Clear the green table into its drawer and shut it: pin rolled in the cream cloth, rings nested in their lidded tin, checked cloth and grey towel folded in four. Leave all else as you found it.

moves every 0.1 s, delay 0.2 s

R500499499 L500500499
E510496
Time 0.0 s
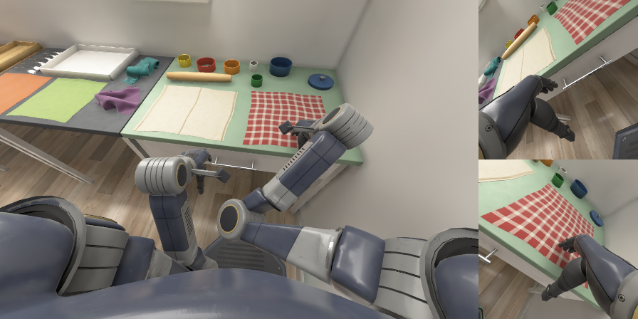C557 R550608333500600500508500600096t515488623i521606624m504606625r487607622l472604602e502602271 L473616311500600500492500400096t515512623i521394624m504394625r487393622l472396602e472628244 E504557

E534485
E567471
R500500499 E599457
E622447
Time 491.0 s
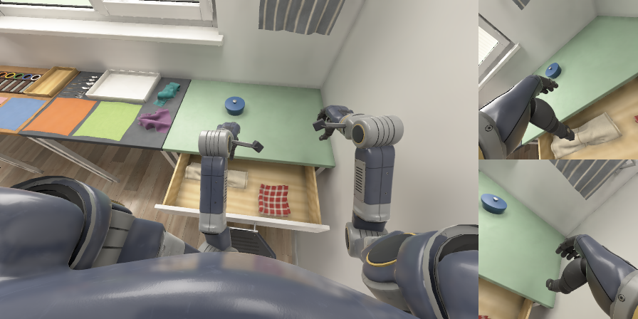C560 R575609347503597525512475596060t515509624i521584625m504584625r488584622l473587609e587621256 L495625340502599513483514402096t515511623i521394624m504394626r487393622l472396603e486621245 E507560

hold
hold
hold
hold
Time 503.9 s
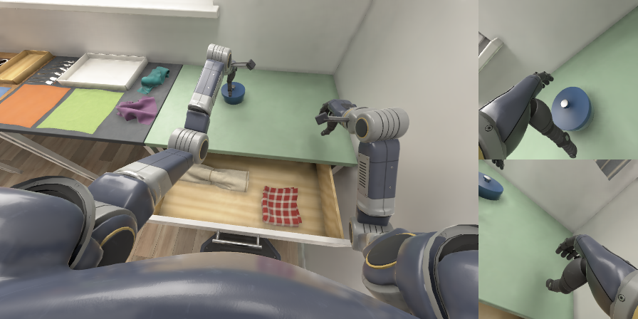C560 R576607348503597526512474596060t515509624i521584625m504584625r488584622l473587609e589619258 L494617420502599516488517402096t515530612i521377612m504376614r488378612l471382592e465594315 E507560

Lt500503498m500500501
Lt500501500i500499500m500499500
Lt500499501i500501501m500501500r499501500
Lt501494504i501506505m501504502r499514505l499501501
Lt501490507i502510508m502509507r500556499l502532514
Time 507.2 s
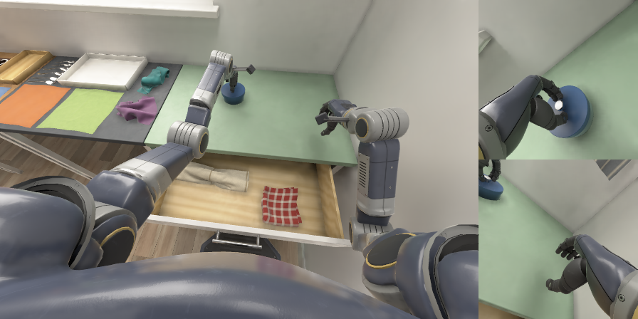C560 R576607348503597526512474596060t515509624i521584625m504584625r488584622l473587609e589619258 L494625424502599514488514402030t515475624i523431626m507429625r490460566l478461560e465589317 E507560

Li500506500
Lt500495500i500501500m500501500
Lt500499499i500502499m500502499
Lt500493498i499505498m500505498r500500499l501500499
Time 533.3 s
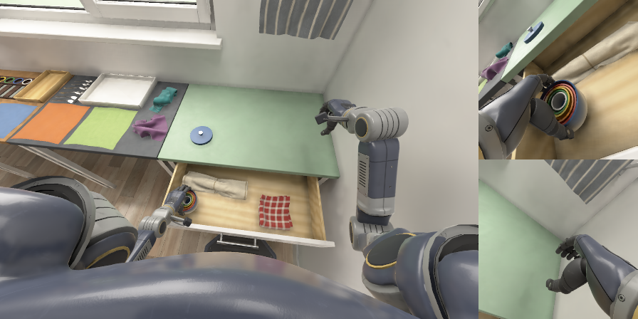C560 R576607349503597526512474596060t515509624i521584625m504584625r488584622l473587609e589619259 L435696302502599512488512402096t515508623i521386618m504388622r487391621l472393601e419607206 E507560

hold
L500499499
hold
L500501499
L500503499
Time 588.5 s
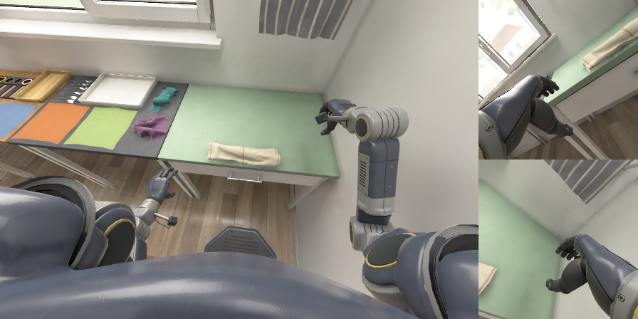C560 R576607349503597526512474596060t515509624i521584625m504584625r488584622l473587609e589619259 L429660313506585552489552415085t514503624i521404625m504403625r487403622l472403606e442604195 E507560

L500497499
hold
hold
B501500500
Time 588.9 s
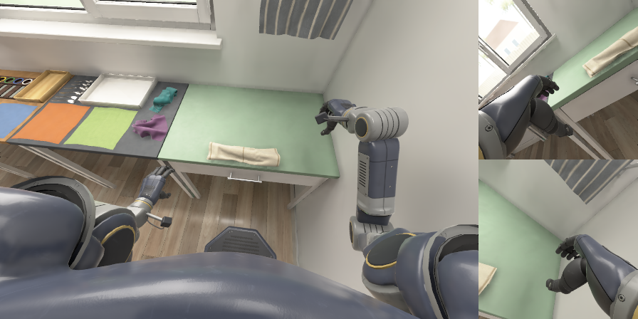C560 R576607349503597526512474596060t515509624i521584625m504584625r488584622l473587609e589619259 L430653311506587549489549414085t514503624i521404625m504403625r487403622l472403606e439600193 E507560

B503501500
B506501500
B507501500
B506501500
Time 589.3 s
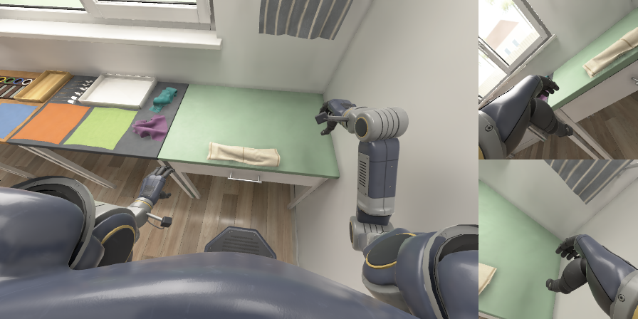C560 R576606349503597526512474596060t515509624i521584625m504584625r488584622l473587609e589619259 L430653312506587549489550414085t514503624i521404625m504403625r487403622l472403606e439600193 E507560

hold
hold
hold
hold
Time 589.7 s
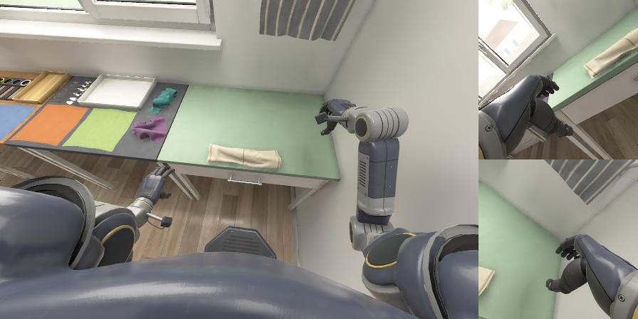C560 R576607348503597526512474596060t515509624i521584625m504584625r488584622l473587609e589619258 L430653311506587549489549414085t514503624i521404625m504403625r487403622l472403606e439600192 E507560

hold
L500500500
hold
hold
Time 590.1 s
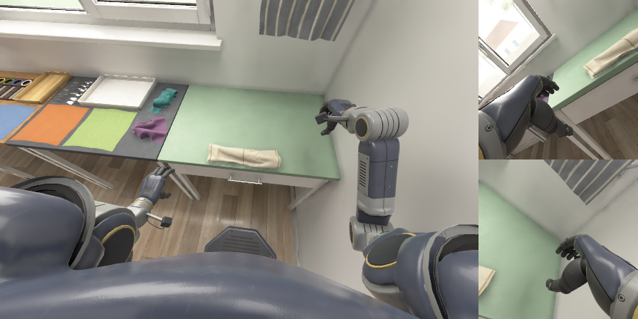C560 R576606349503597526512474596060t515509624i521584625m504584625r488584622l473587609e589619259 L430653311506587549489550414085t514503624i521404625m504403625r487403622l472403606e439600193 E507560

hold
hold
hold
hold
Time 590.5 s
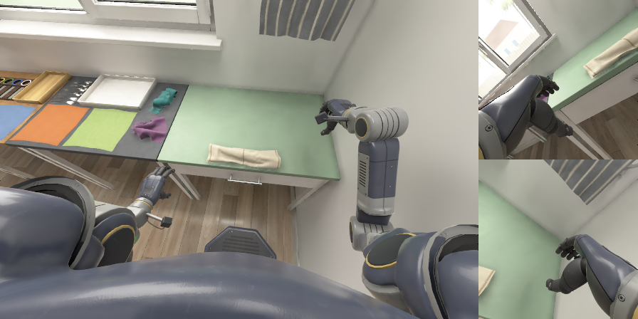C560 R576607349503597526512474596060t515509624i521584625m504584625r488584622l473587609e589619259 L430653311506587549489550414085t514503624i521404625m504403625r487403622l472403606e440600192 E507560

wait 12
Lt501499500
Lt520489502i501491498m500496500r500499500
Lt548462494i502478492m500483499r499490498l499497499
Lt557436476i504466484m500459489r498475493l495490494
Lt534420458i504468480m500452479r496466487l491484489
Lt494427455i504475480m500465480r496465480l489477481
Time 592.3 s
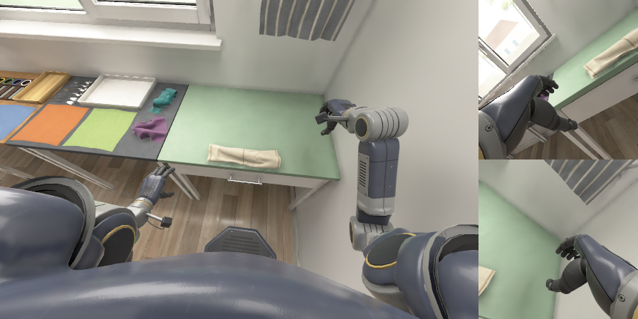C560 R576607349503597526512474596060t515509624i521584625m504584625r488584622l473587609e589619259 L430653311506587549489550414081t537491626i522394622m504397625r487400621l472402606e440600192 E507560

Lt480454471i502487487r497478484l492484486
Lt484480487i501495494m500494494r499489489l496491490
Lt492494496i500498498l499498497
Ll499497497 E503501
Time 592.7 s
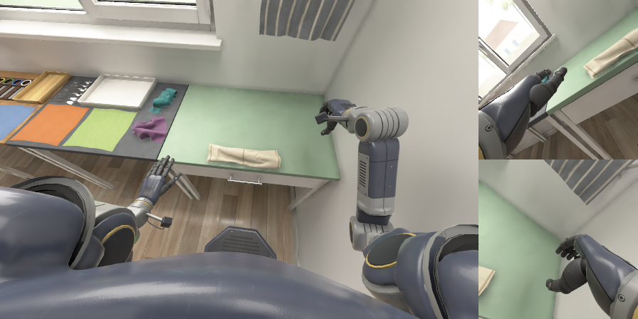C560 R576607349503597526512474596060t515509624i521584625m504584625r488584622l473587609e589619259 L430653311506587549489550414034t563402578i527358599m504349604r483359602l462381590e440600192 E507560

Lr500499499 E518501
E545502
E578503
Ll500500499 E609505
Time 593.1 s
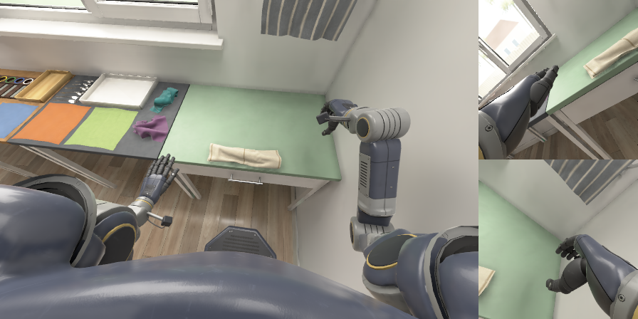C560 R580606346504597526516474595060t515509624i521584625m504584625r488584622l473587609e590619255 L433653314508587549486550414030t555396574i527356597m504346602r483355598l460377585e438600195 E509560

E632506
Ll500500499 E644506
E645506
Ll500500501 E634505
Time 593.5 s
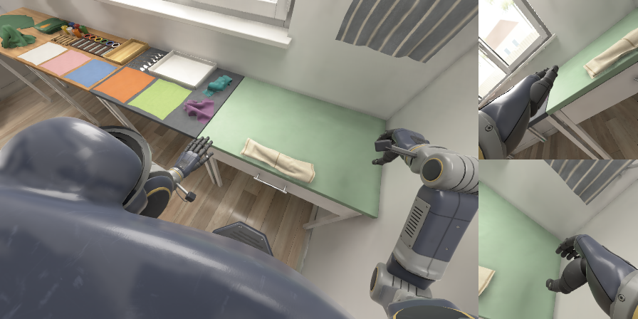C561 R622606298515597521557474578060t515509624i521584625m504584625r488584622l473587609e590619213 L476653336529587540448550430030t555396574i527356597m504346602r483355597l460377585e427600227 E536561

E612504
E580503
E546502
Ll500500499
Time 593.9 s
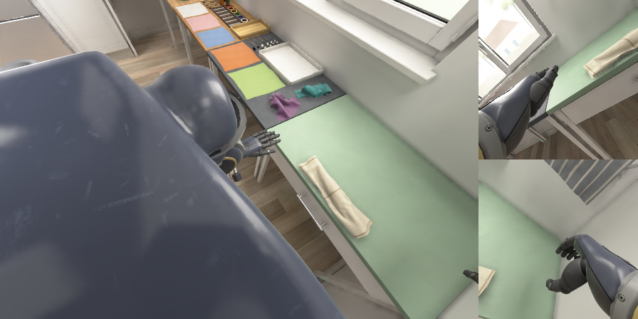C563 R637606223524597509590474535060t515509624i521584625m504584625r488584622l473587609e565618168 L534652333546587518419550468030t555396574i527356597m504346602r483355597l460377585e435600268 E568563

Ll500499499
Ll500500499
hold
hold
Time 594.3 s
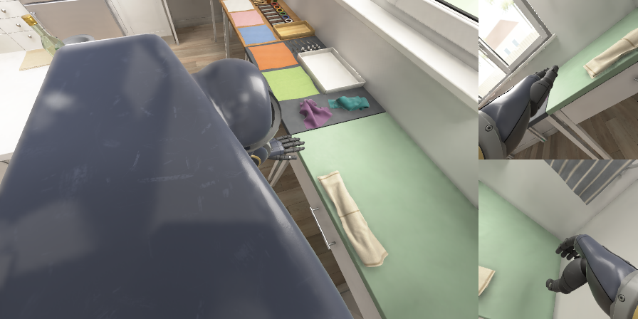C563 R635606208525597507593474525060t515509624i521584625m504584625r488584622l473587609e557618162 L545652329548587513416550477030t555396574i527356597m504346602r483355597l460377585e439600275 E574563

hold
E496500
E480499
E452498
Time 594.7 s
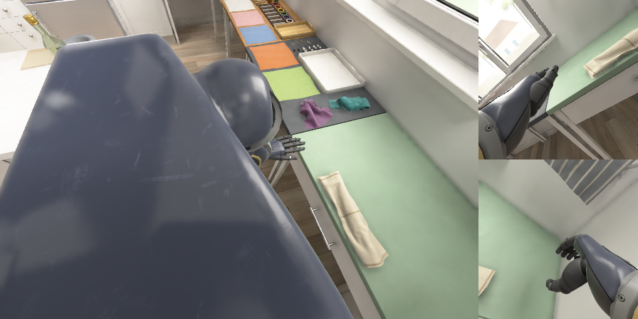C563 R635606208525597507593474525060t515509624i521584625m504584625r488584622l473587609e557618162 L545652329548587513416550478030t555396574i527356597m504346602r483355597l460377585e439600275 E575563

E419497
E389496
E366495
E353494
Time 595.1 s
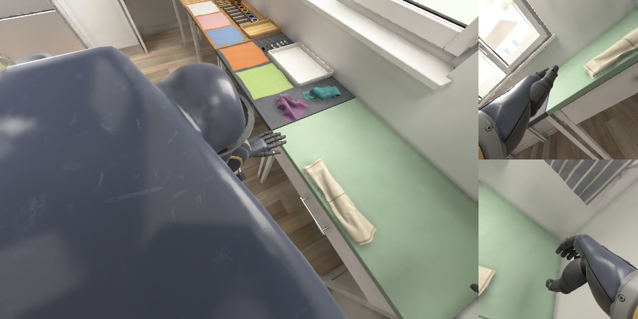C562 R637606248522597514582474551060t515509624i521584625m504584625r488584622l473587609e576618181 L516652338542587526426550454030t555396574i527356597m504346602r483355597l460377585e430600255 E558562

E351494
E360495
E380495
E410496
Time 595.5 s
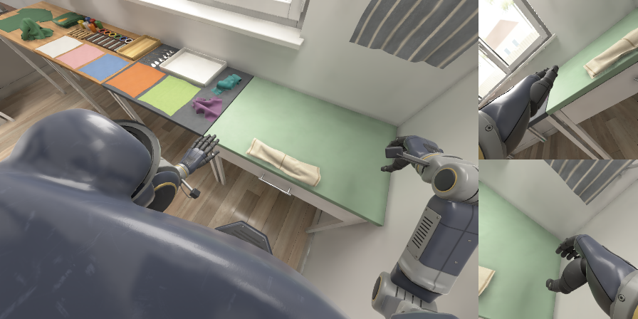C561 R602606326510597524536474590060t515509624i521584625m504584625r488584622l473587609e593619236 L452653327519587546468550419030t555396574i527356597m504346602r483355597l460377585e431600209 E521561

E445498
hold
hold
hold
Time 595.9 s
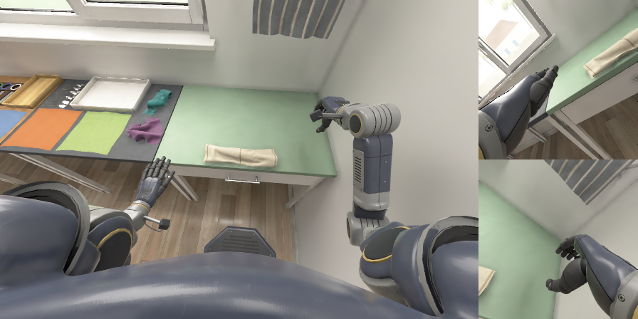C560 R569607353502597526506474596060t515509624i521584625m504584625r488584622l473587609e588619264 L425653307504587549494550413030t555396574i527356597m504346602r483355597l460377585e442600189 E504560

hold
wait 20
L502500500500501500500
L507501502500502499500
L512501504499504498500e497504503
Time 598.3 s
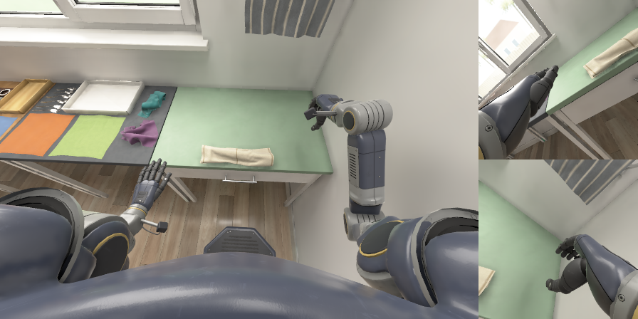C560 R568607354501597526505474596060t515509624i521584625m504584625r488584622l473587609e587619265 L425653306503587549494549413030t555396574i527356597m504346602r483355597l460377585e442600189 E503560

L516502505499506498500e497506505
L521502507498507497500e495507506
L526504508497508497500e493508508
L530504508497510497500e492510509
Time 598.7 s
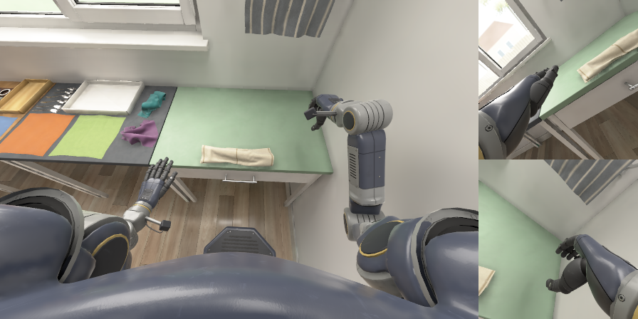C560 R568607354501597526505474596060t515509624i521584625m504584625r488584622l473587609e587619265 L432654309510588547489548413030t555396574i527356597m504346602r483355598l460377585e441603191 E503560

L534505507496511496500e492511510
L536505506494511497500e492512512
L537506505493511498500
L538507504493511498500
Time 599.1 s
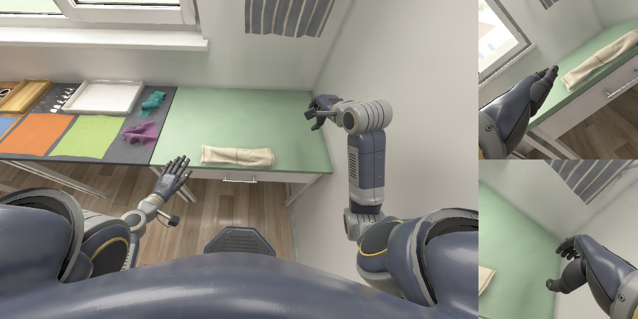C560 R568607354501597526505474596060t515509624i521584625m504584625r488584622l473587609e587619265 L447657312521590539477543412030t555396574i527356597m504346602r483355598l460377585e437607195 E503560

L538507502492511499500e491513517
L537506501492510501500e490513518
L534506502492508502500e492514520
L531506502492507504500e494515522
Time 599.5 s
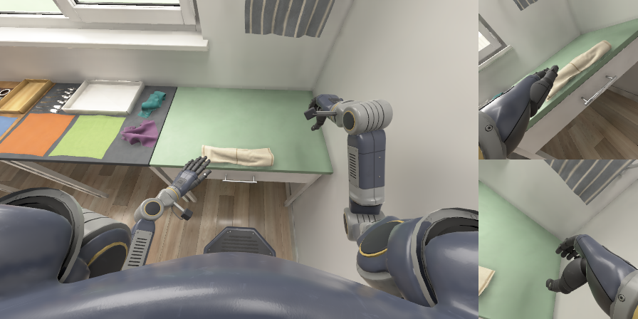C560 R568607354502597526505474596060t515509624i521584625m504584625r488584622l473587609e587619265 L464660313527593524463533413030t555396574i527356597m504346602r483355598l460377585e434613202 E503560

L529504502492505506500e495514523
L526502504494502507500e496513523
L523499506496500507500e498512523
L521497508498498507500e499512524
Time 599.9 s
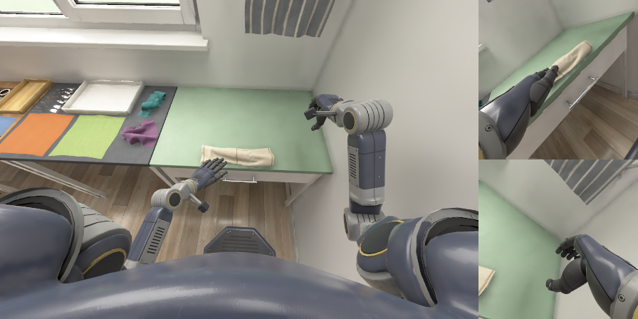C560 R568606354501597526505474596060t515509624i521584625m504584625r488584622l473587609e587619265 L475662314522597512455521413030t555396574i527356597m504346602r483355598l460377585e432618210 E503560

L519493511500496507500e501512524
L517489513502494507500e503511524
L515485514504492506500e504509523
L514481515506491505500e504508522
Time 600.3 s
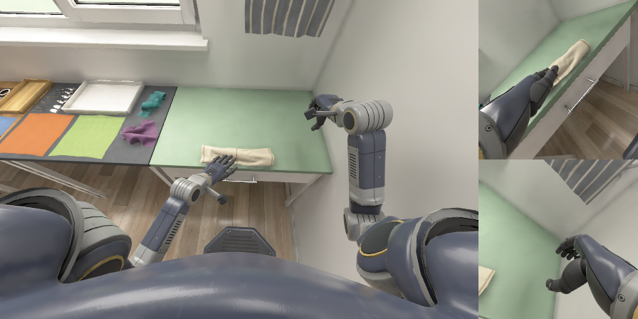C560 R568606354501597526505474596060t515509624i521584625m504584625r488584622l473587609e587619265 L485660319509599511458513410030t555396574i527356597m504346602r483355598l460377585e432624222 E503560

L514478515508490503500e506507521
L513475515510490502500e507507519
L512473514511490500500e507506517
L512472512511490499500e507505516
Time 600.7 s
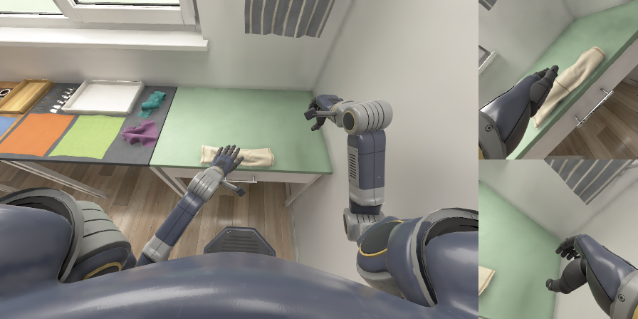C560 R568607353501597526505474596060t515509624i521584625m504584625r488584622l473587609e587619264 L490652325503598520469520407030t555396574i527356597m504346602r483355598l460377585e433627229 E503560

L511472510511491498500e507504515
L509473509511492497500
L508475507510493496500
L507477505508494496500
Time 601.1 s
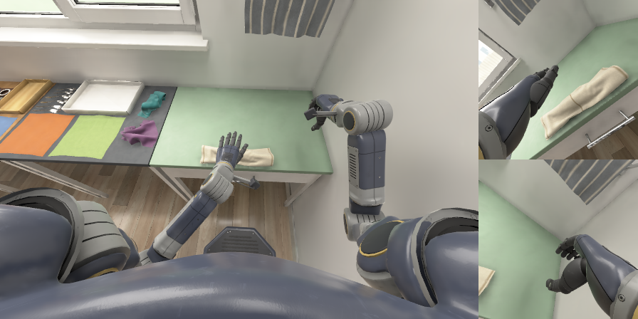C560 R568607353501597526505474596060t515509624i521584625m504584625r488584622l473587609e587619264 L496638332501592538484538409030t555396574i527356597m504346602r483355598l460377585e437629238 E503560

L506481503507495496500
L504485502506497497500
L503490501504498498500
L501494500
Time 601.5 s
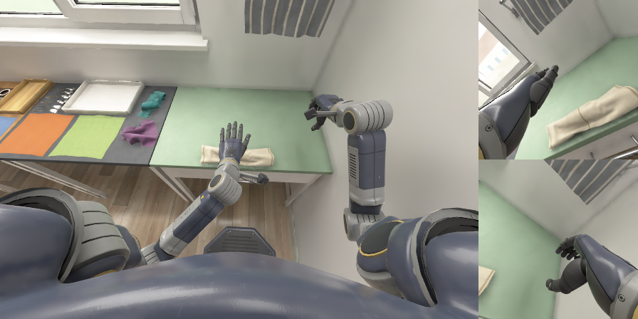C560 R568607353501597526505474596060t515509624i521584625m504584625r488584622l473587609e587619264 L499630334503588548494548413030t555396574i527356597m504346602r483355598l460377585e439630241 E503560

hold
hold
hold
R499501499 L499502499
R499506499e500507500 L499506499e500507500
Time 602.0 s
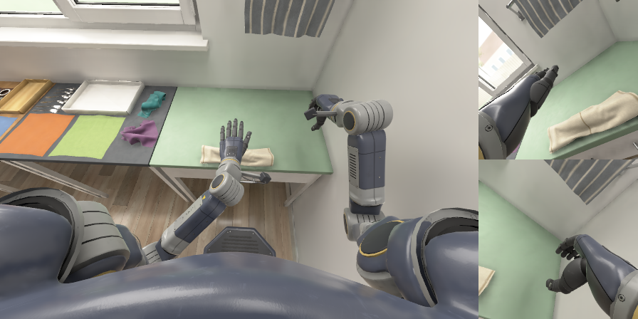C560 R568607353501597526505474596060t515509624i521584625m504584625r488584622l473587609e587619264 L499628334503587549495550413030t555396574i527356597m504346602r483355598l460377585e440630241 E503560

R499513499e501514501 L499513499e500515501
R500519499e501520501 L500519499e500520501
R500523499e498522498 L500523499e499521499
R499525499e497523497 L500524499e499520498
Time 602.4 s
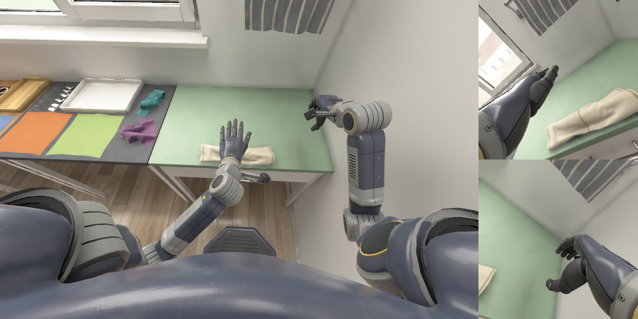C560 R568607354501597526505474596060t515509624i521584625m504584625r488584622l473587609e587619264 L499629334503587549495549413030t555396574i527356597m504346602r483355598l460377585e440630241 E503560

R499522499e499521498 L499522499e499520499
R499519499e500520500 L499520499e500520500
R499519499e500520501 L499520499e500520500
R499520499e500521500 L499520499e500520500
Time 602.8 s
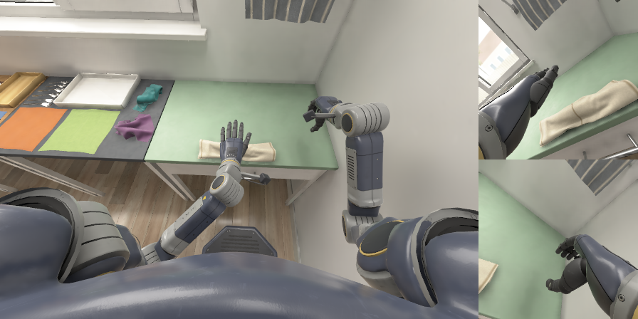C560 R568608354501597526505474596060t515509624i521584625m504584625r488584622l473587609e586620263 L499630334503587549495550413030t555396574i527356597m504346602r483355598l460377585e439630241 E503560

R500520499e500521500 L499520499e500520500
R500518499e501520501 L500518499e501521501
R499519499e501520501 L500520499e500521500
R499519499e501520501 L500520499e500521500
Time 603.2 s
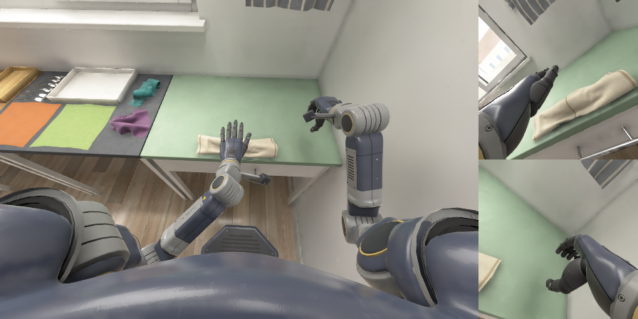C560 R568608354501597526505474596060t515509624i521584625m504584625r488584622l473587609e586620263 L499630334503587549495550413030t555396574i527356597m504346602r483355598l460377585e439630241 E503560

R499519499e500520501 L499520499e500521500
R500519499e500520500 L499519499e500521500
R500520499e500520500 L499520499e500520500
R499518499e501519501 L500518499e501520501
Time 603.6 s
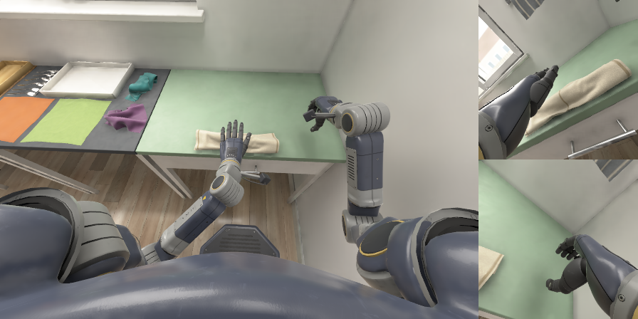C560 R567608354501597526505474596060t515509624i521584625m504584625r488584622l473587609e586619263 L499630334503587549495550413030t555396574i527356597m504346602r483355598l460377585e439629241 E503560

R499514499e503517504 L500514499e502520502
R499507499e504511505 L500507499e503515502
hold
hold
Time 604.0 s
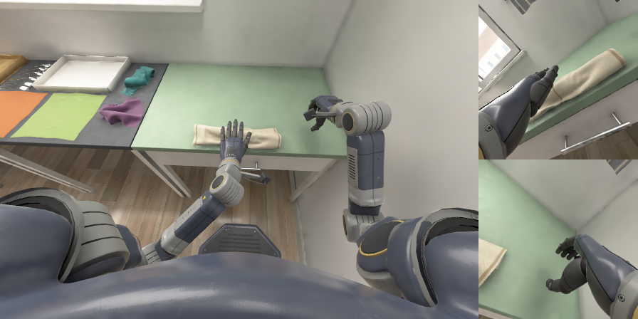C560 R568607353501597526505474596060t515509624i521584625m504584625r488584622l473587609e587619265 L499628334503587549495549413030t555396574i527356597m504346602r483355598l460377585e440630241 E503560

L499500499
hold
hold
L500505502501500500500
L500509505
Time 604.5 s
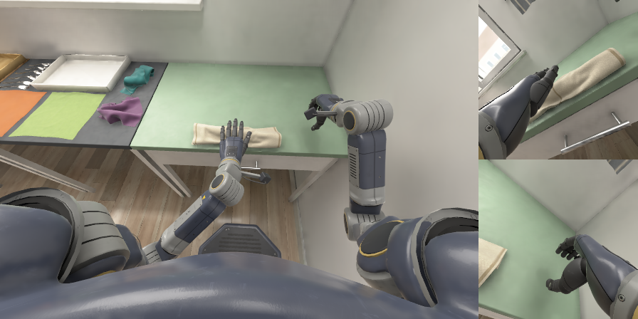C560 R568606354501597526505474596060t515509624i521584625m504584625r488584622l473587609e587619265 L499628334503587549495550413030t555396574i527356597m504346602r483355598l460377585e440630241 E503560

L499511506
L499511505
L499511505
L499509505
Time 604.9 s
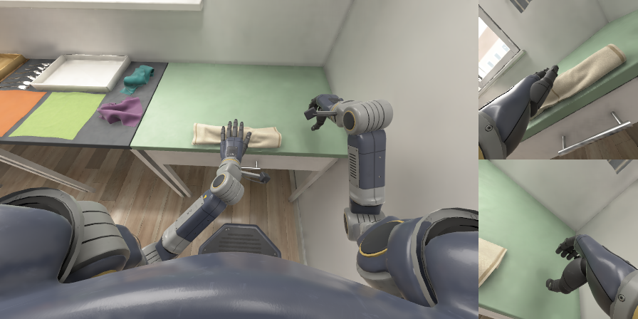C560 R568606354501597526505474596060t515509624i521584625m504584625r488584622l473587609e587619265 L499632336503587550495550414030t555396574i527356597m504346602r483355598l460377585e440630241 E503560

L500506503
hold
hold
hold
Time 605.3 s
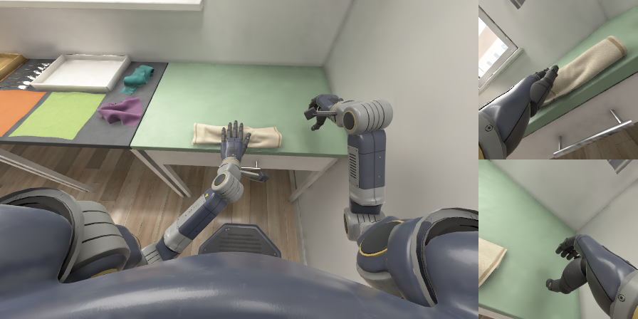C560 R568606353501597526505474596060t515509624i521584625m504584625r488584622l473587609e587619265 L499635338503587550495550414030t555396574i527356597m504346602r483355598l460377585e440630241 E503560

L499500499
L499502499
L499503499
L499503499
L500503499
L500503499
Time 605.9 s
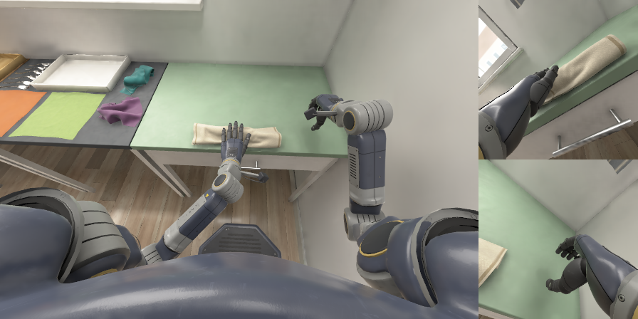C560 R568606354501597526505474596060t515509624i521584625m504584625r488584622l473587609e587619265 L499636338503587550495550414030t555396574i527356597m504346602r483355598l460377585e439630240 E503560

L500503499
L499503499
L499503500
L499503500
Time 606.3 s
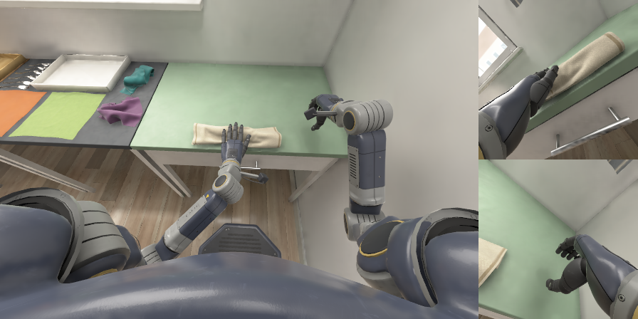C560 R568606354501597526505474596060t515509624i521584625m504584625r488584622l473587609e587619265 L499638338503587550495550414030t555396574i527356597m504346602r483355598l460377585e439630240 E503560

L500503499
L500504499i500501500
L500504499i500501500
L499505499i500504503
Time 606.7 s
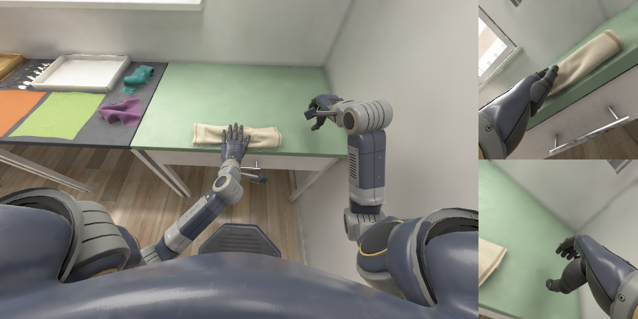C560 R568606354501597526505474596060t515509624i521584625m504584625r488584622l473587609e587619265 L499639338503586551495551414030t555396574i527355596m504346602r483354597l460377585e439630240 E503560

L499500499i500504504
Li500502501
Li500504503
Li501500497
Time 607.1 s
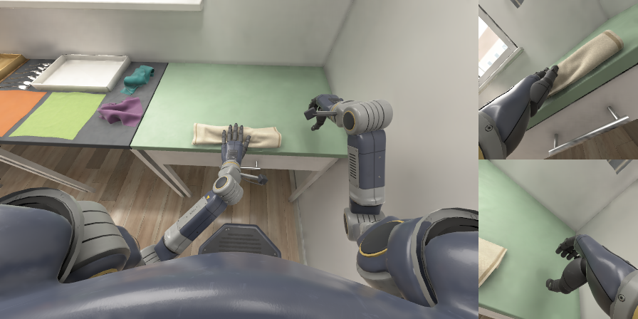C560 R568606354501597526505474596060t515509624i521584625m504584625r488584622l473587609e587619265 L499638339503586551495551414029t555396574i527357598m504346602r483355597l460377585e439630240 E503560

hold
Li501499496
L500500499500500500500i500500498
Li500499500
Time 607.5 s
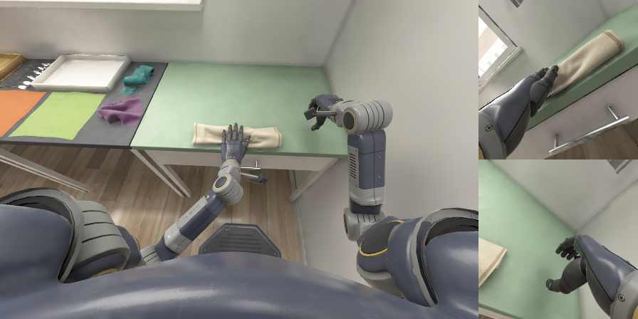C560 R568606354501597526505474596060t515509624i521584625m504584625r488584622l473587609e587619265 L499639338503586551495551414029t555396574i527357596m504346602r483355597l460377585e439630240 E503560

Li500499500
L500500502i500499501r500502502
L500500506i499501502
L500501509
